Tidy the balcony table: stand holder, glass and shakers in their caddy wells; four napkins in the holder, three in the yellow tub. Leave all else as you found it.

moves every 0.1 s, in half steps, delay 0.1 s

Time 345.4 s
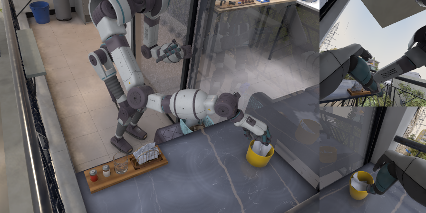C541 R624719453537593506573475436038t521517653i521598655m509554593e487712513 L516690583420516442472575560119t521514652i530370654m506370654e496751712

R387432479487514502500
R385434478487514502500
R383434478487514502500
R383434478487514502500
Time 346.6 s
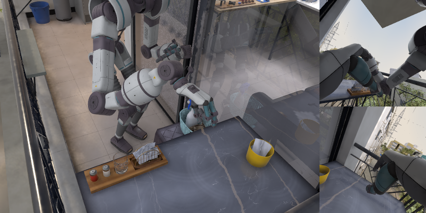C541 R555678439533589468552455427038t521517653i521598655m509554593e439715502 L516690583420516442472575560119t521514652i530370654m506370654e496751712

R385434478487516502500
R386436477487516502500
R387438477487514502500
R401446480489512501500
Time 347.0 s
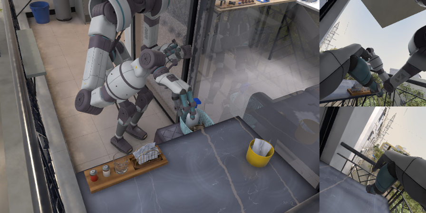C541 R532665434529585457544448427038t521517653i521598655m509554593e424711499 L517690583420516442472575560119t521514652i530370654m506370654e496751712

R419454483491510501500
R441466487493508502500
R455474489495506503500
R475486494497504501500
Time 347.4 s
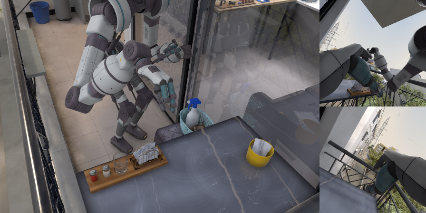C541 R515655431525582449539443428038t521517653i521598655m509554593e413707499 L516690583420516442472575560119t521514652i530370654m506370654e496751712

hold
hold
hold
hold
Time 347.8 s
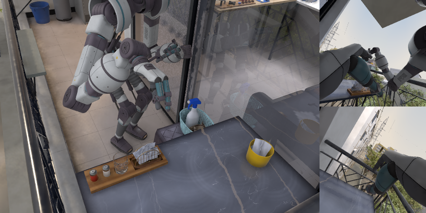C541 R512653430524582448538443428038t521517653i521598655m509554593e412707499 L516690583420516442472575560119t521514652i530370654m506370654e496751712

hold
hold
hold
hold
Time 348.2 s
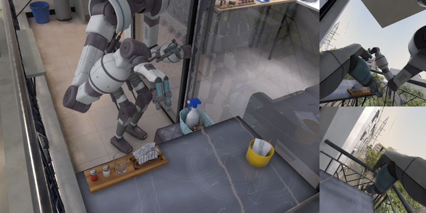C541 R512653430524582448538443428038t521517653i521598655m509554593e412707499 L516690583420516442472575560119t521514652i530370654m506370654e496751712

hold
hold
hold
